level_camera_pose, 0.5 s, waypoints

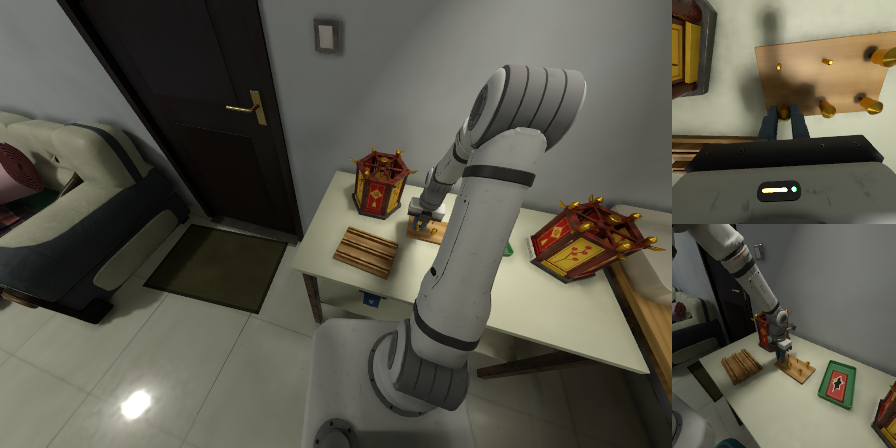R 304 660 505, 0 100 0, 95 0 -31, 18. Base. Camera 706, 0 79 62, 100 0 0
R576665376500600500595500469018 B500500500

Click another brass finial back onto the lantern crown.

R572638380500600501595500470000
